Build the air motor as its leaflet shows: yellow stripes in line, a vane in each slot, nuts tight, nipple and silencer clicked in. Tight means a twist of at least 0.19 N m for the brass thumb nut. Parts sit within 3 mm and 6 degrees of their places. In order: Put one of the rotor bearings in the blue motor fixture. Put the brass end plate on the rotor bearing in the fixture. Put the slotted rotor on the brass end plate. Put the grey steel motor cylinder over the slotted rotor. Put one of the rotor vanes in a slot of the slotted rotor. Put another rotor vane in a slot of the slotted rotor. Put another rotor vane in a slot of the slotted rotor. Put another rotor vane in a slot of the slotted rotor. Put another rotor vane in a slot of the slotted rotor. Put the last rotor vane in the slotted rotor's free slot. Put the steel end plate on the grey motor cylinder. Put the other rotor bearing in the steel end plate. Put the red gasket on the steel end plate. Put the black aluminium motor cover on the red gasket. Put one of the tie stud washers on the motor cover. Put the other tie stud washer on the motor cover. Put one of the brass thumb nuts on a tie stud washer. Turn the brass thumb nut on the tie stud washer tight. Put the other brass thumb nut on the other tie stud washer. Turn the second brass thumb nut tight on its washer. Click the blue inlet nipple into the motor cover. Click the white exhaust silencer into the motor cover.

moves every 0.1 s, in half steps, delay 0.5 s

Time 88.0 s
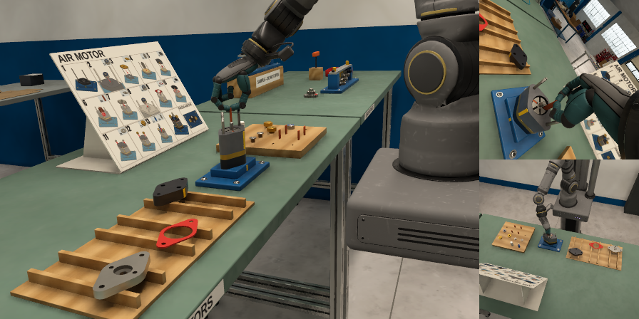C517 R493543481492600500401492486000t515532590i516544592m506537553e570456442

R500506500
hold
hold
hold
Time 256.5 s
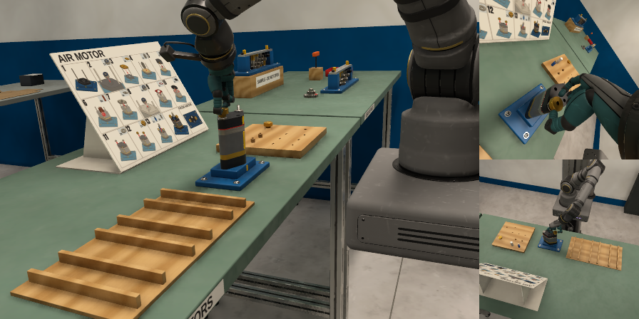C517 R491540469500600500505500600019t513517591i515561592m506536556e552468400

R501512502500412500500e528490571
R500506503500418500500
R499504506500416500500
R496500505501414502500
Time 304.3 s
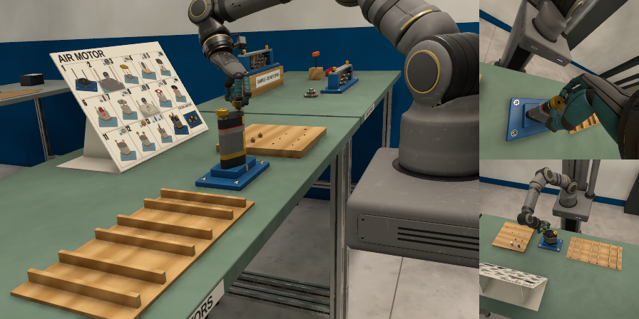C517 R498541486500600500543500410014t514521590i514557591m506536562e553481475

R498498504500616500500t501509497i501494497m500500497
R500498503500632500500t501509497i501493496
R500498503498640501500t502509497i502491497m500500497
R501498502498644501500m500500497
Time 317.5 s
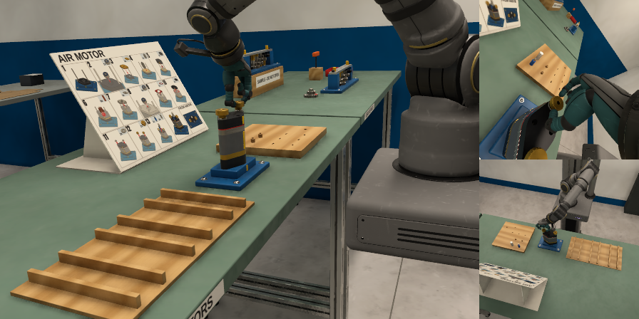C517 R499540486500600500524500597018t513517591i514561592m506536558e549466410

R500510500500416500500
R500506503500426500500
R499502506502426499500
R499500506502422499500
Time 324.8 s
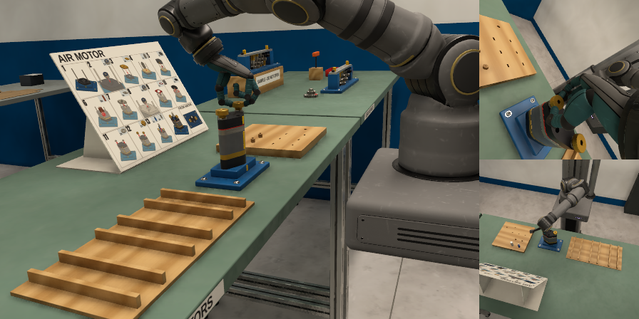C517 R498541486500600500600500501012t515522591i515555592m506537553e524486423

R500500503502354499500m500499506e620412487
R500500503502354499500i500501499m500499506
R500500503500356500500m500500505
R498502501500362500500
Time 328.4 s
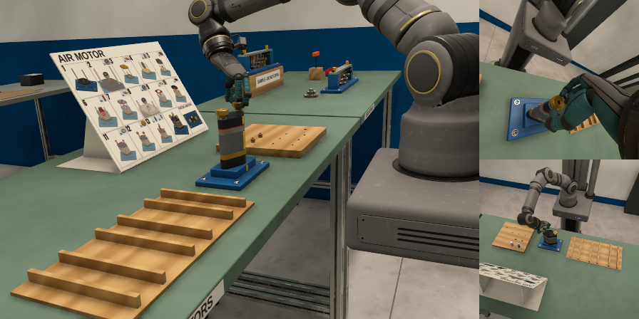C517 R498541486500600500543500410016t514519591i514560591m505536562e552480474

R498498501500588500500t500502498i500497498
R500498503498612501500t501507497i501494496m501500498
R498498504498628501500t501510497i501492495m501500497
R501498504498636501500
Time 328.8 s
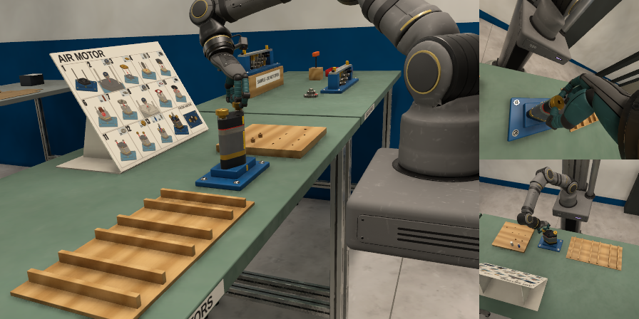C517 R498541486500600500536500407012t514521591i515555592m505536562e553480474

R500498503498638501500t501509497i501490496m500500497
R501498502500640500500m500500497
R501500502500640500500i502490496
R501500502500640500500m500500497
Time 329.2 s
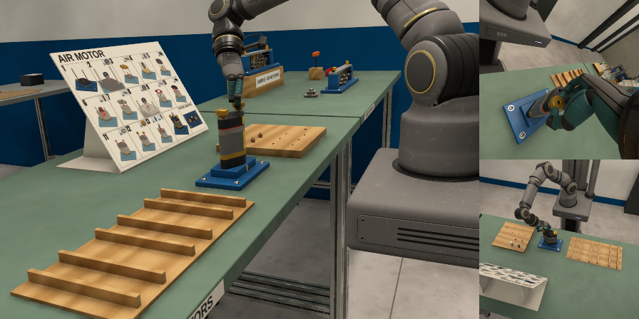C517 R497541486500600500474500404011t514522590i515554591m506536560e562473471

R504500502500638500500
R504500502500636500500
R503500500500622500500m500500498
R503500500501604502500
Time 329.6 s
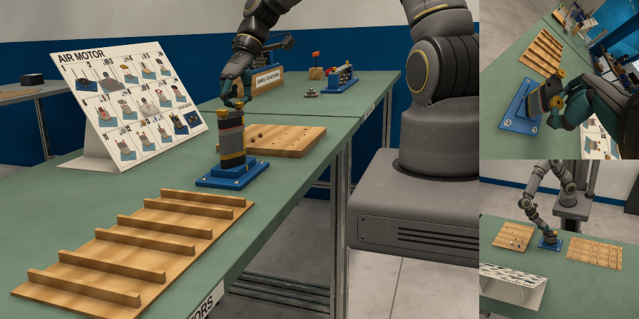C517 R497541486500600500414500449011t513522591i515554592m506536557e571462458

R504502499501590502500
R503500498501582502500
R502500499500578500500m500501499
R500500497500576503500e483500460
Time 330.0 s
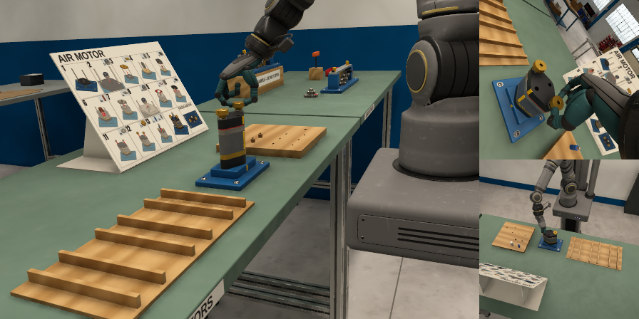C517 R498541487501600500401501512010t513522591i515554592m506536555e573456440

R499498498501576502500
R499498498501592502500e442512426
R500498500502610499500
R500500500502624499500
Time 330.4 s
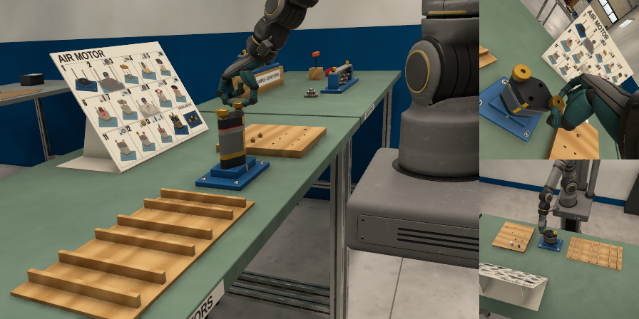C517 R498541487501600499421501561010t514523591i515555592m506537553e574455432

R500504500502632499500
R500504497502636499500
R500504497500638500500
R499504498500638500500e381588494
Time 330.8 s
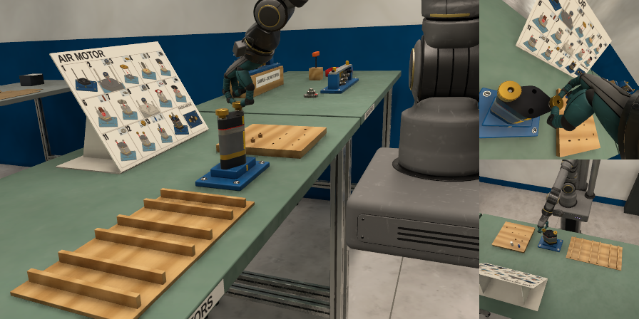C517 R498541486499600499454500589011t513523591i515555593m506537553e567456422

R499504498499638498500
R499504498499638498500
R499504498499636498500
R499504498499618498500e434560575
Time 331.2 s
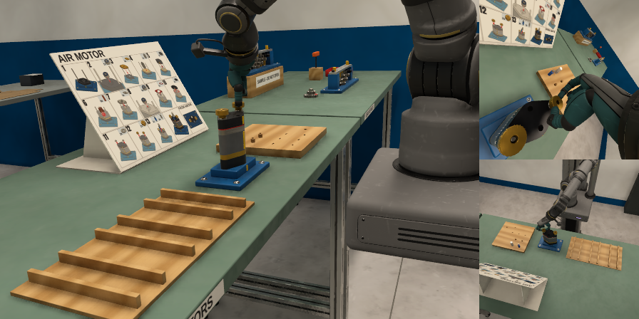C517 R499541486499600500535500594011t513523591i515554593m506537553e547468408

R499504498497594500500
R500502500498560501500
R500502500498532501500
hold
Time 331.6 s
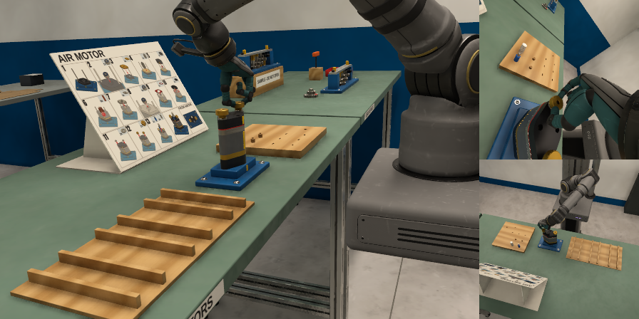C517 R499541486500600501590500543011t513523591i515554593m506537553e530481413

hold
hold
R500504500500498500500t502507497i501491496
R501504502500490500500t500503499i500496499
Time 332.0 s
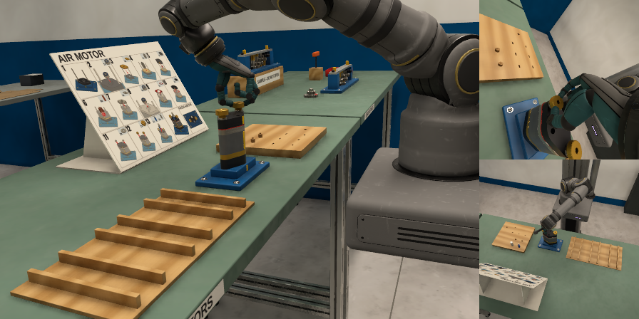C517 R498541485500600500599500512011t514523590i515555592m506537553e524486421

R501504502500470500500t500499500i500501500
R501502502500444500500
R501500502500412500500t499498500i500502500
R501500502500386500500t499497500i500502500e564442432
R502498503500370500500t499495501i500505500
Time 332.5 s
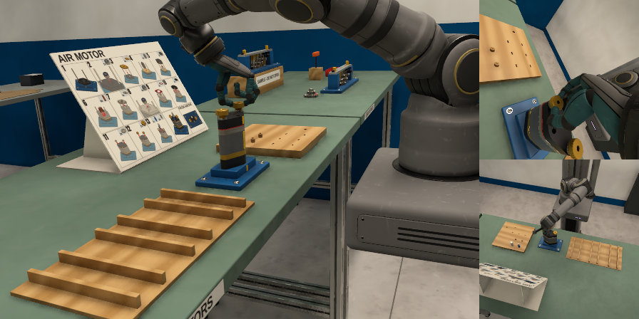C517 R498541485500600500599500511011t514523590i515555592m506537553e524487421

R502498503500362500500t500496500i499505499m500499504
R500498503502358499500t501499500i499503499m500500505
R500500503502358499500m500501506e619410506
R498500501502358499500m500500505
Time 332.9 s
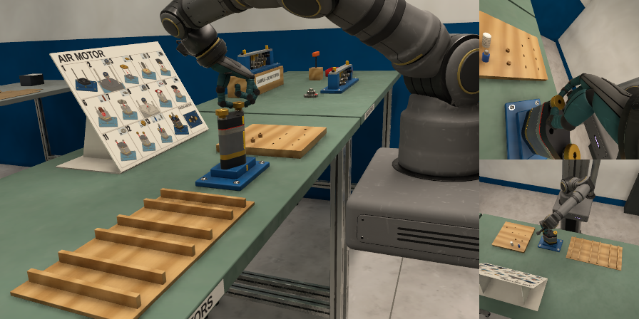C517 R498542486500600500587500549014t513520590i515557592m506537553e529482413

R498502501500360500500m500500504
R497502500500370500500m500499503
R497504500500382500500
R499506498500396500500
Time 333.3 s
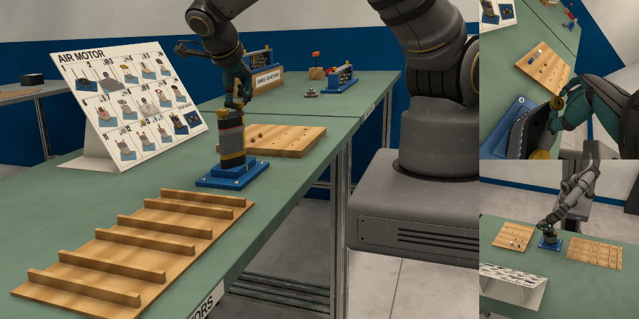C517 R499541486500600500529500596019t514517591i514561592m506537557e546469408

R500508500499408498500
R501508502499420498500
R500506503500426500500
R499502506501424502500
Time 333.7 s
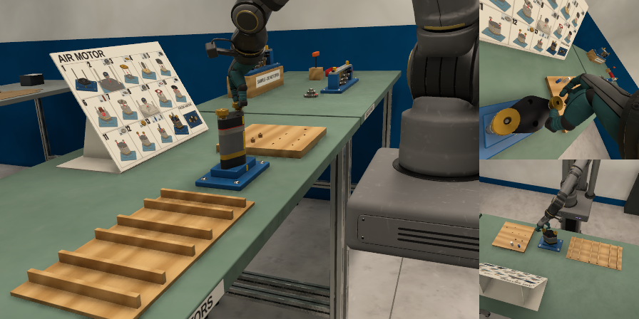C517 R498541486500600500464500593018t514518591i514561591m506537561e566456421

R496500505501414502500
R495498504501404502500
R494498502501390502500
R496498501500376503500
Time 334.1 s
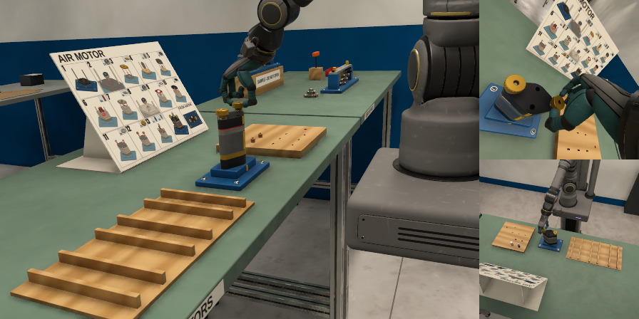C517 R498542486501600499420501560018t514518591i514561591m506536562e574455431

R498498501500366503500
R498498501500362503500
R500500500500360503500
R500500500500360500500
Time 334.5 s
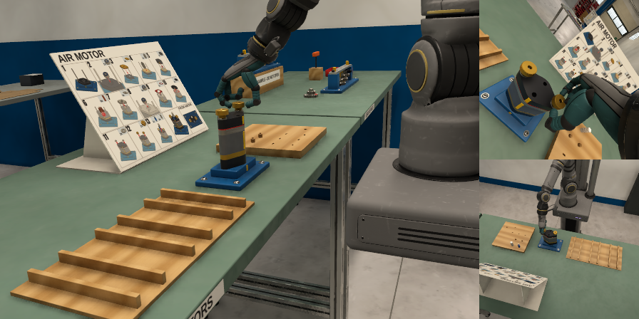C517 R498542486501600500401501513018t514518591i514561591m506536562e574455440

R501502502500362500500
R501502502499364498500
R503502500499380498500
R503500500499402498500
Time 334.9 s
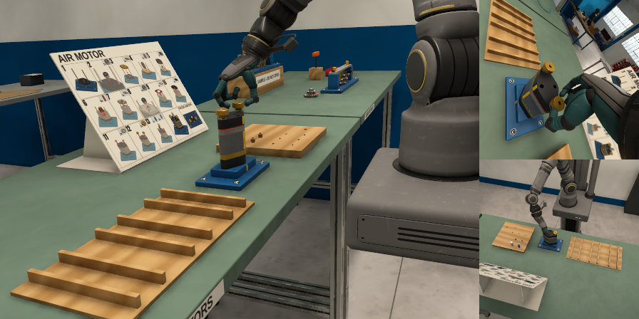C517 R497541486500600500419500442018t514518591i514561591m506536562e571461458

R502500499502436499500
R500500500502466499500
hold
hold
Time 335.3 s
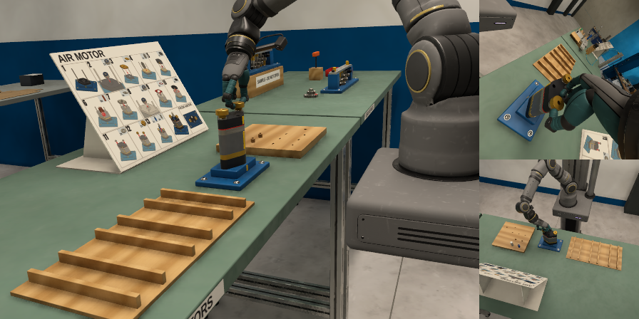C517 R498542486499600500481500402018t514518591i514561591m506536562e563473472

hold
Rt500501500i500499500
Rt500505500i500495500
hold
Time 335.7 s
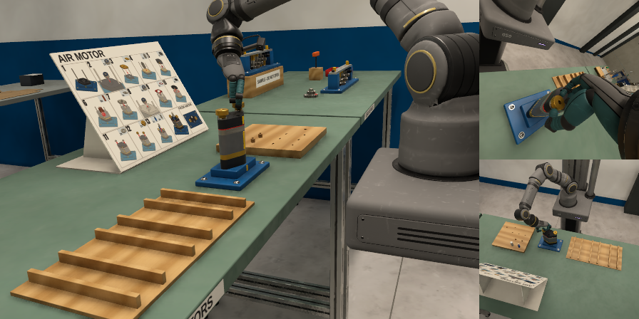C517 R498542486500600500509500400018t514518591i514561591m506536562e558477474

R500498500500502500500i501495500
R500498500500508500500t500498500i501495500
R500498500500514500500i501495500
R500500500500524500500t500502498i500497498
R500500503500534500500t501512495i502490494m500500498
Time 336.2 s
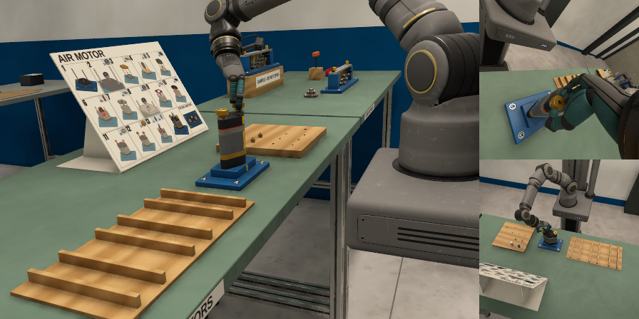C517 R498542486500600500509500400015t514520591i514559592m506536562e558477474

R500500503500552500500t502519492i503484490m500500497
R500498503500566500500t503520491i504482489
R500498503500582500500t503521490i503480488m500500497
R501498502498594501500m500500497e552454459
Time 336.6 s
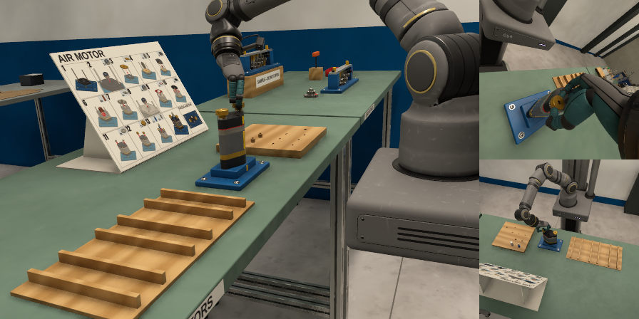C517 R498542486500600500505500400013t514519591i515554592m506536562e559476473

R501500502498600501500
R501500502500604500500m500500497
R501500502500604500500
R501500502500606500500
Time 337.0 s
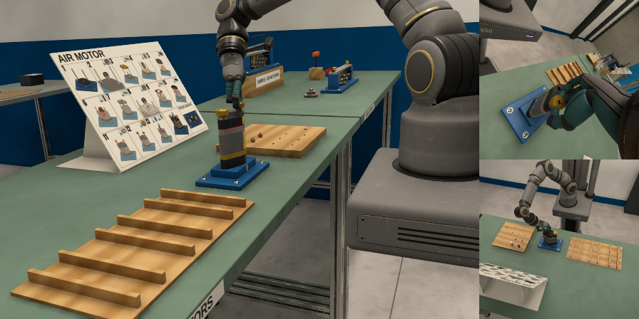C517 R498542486500600500476500403011t514522590i515554591m506536559e564471470

R501500502500604500500i503479487m500501498
R501500502500604500500
R501500502500604500500
R501500502500604500500
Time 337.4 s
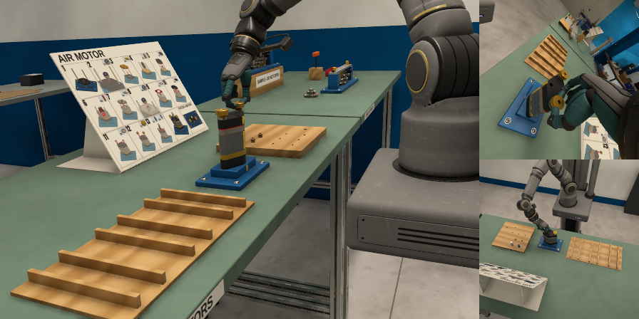C517 R498542486500600500429500430010t513523591i516555592m506537556e571463461

R501500502500600500500
R502502503500596500500
R503498500500588500500
R500498497501580502500t508519490i503481488m500500499
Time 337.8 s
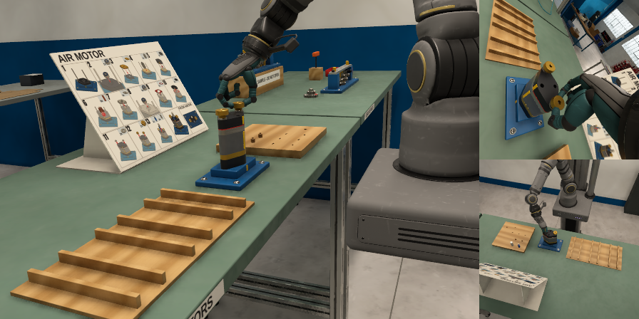C517 R498542486500600500401500487011t511523591i515555592m506538553e574457446

R500496497501574502500
R500496497501564502500
R500496500503552500500
R500496500503536500500
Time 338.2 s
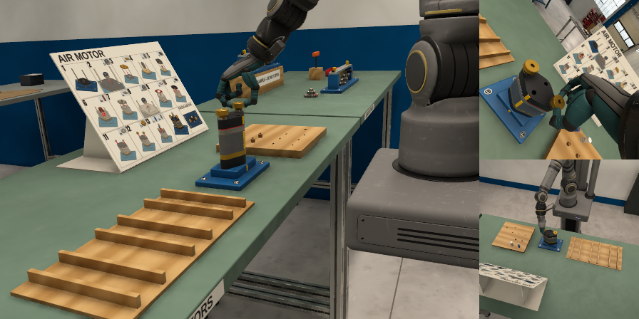C517 R498542487501600499409501541008t509524590i515553591m506538553e574455435

Rt511518490
R500496500502510499500
hold
hold
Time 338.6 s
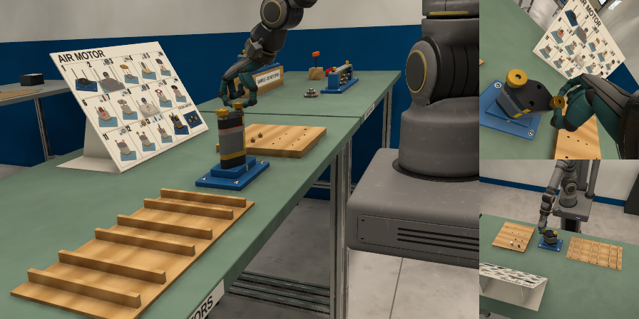C517 R498542486500600499427501569008t508525590i517553591m506538552e573455431

hold
Rt511519489
R500498500500506500500
R500498500500516500500
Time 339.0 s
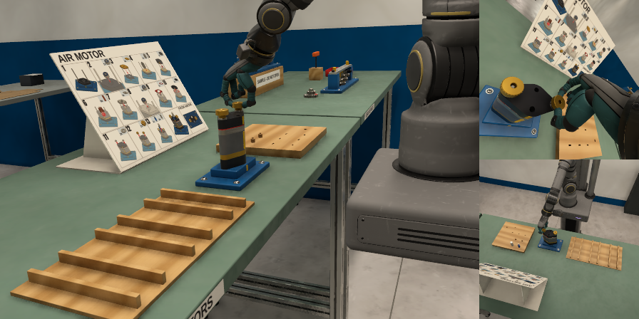C517 R498542486500600500436500577008t509525590i517553591m506538552e573455430

R500498500500526500500
R500498500500534500500
R500498500500534500500t512519489
R500498500500526500500
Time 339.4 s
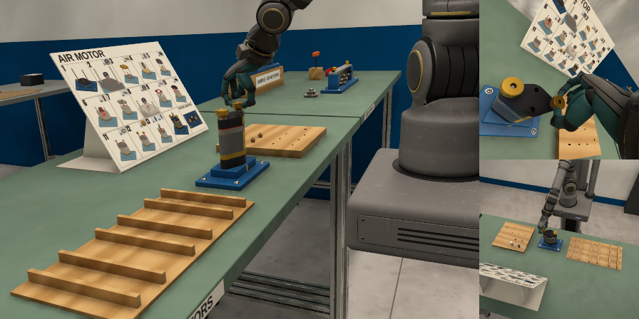C517 R498542486500600500436500577008t509525590i517553592m506538552e573455431

hold
hold
hold
hold
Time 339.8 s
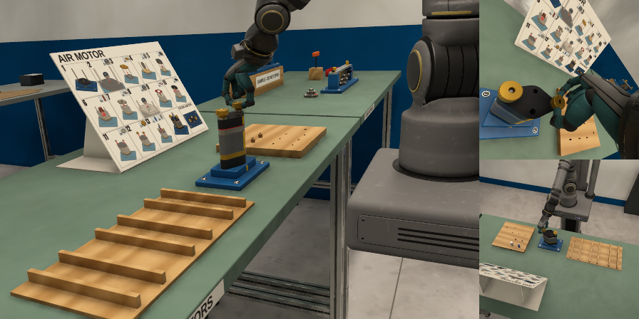C517 R498542486500600500446500584008t509525590i517553592m506538552e573455432

Rt509518491i502482489
Rt505509496i500491496
Rt500499500i501500500
R501498502i501500500
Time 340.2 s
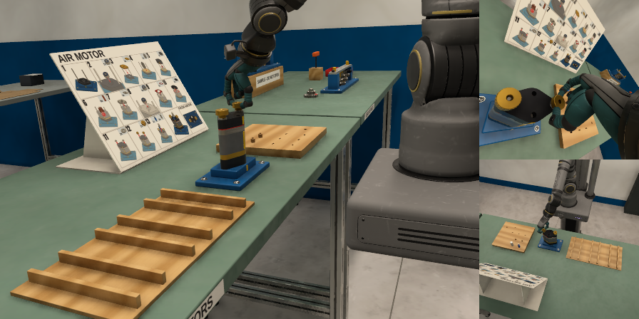C517 R498542486500600500453500588009t511524591i517553592m506538552e573455433

R501498502t500498500i500501500
Rt501498499i500501499
Rt500496500i500503499
Rt501492500i499508499m500499504
